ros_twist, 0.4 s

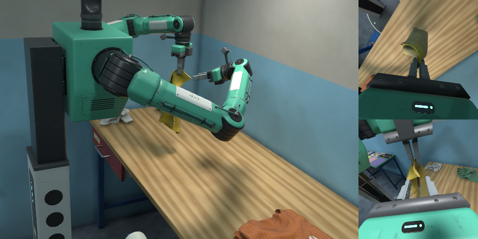R 552 75 1206, -53 78 -32, 83 56 0, 41. L 500 146 1217, 0 0 -100, 83 55 0, 7. Base. Camera -349 -1418 1696, 45 81 -37, 89 -46 6

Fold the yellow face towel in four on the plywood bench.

right_twist: {linear: {x: -0.042, y: 0.057, z: -0.025}, angular: {x: 0.00, y: 0.00, z: 0.00}}
right_gripper: {position: 0.041}
left_twist: {linear: {x: 0.000, y: 0.000, z: 0.000}, angular: {x: 0.00, y: 0.00, z: 0.00}}
left_gripper: {position: 0.005}
cmd_vel: {linear: {x: 0.000, y: 0.000}, angular: {z: 0.000}}
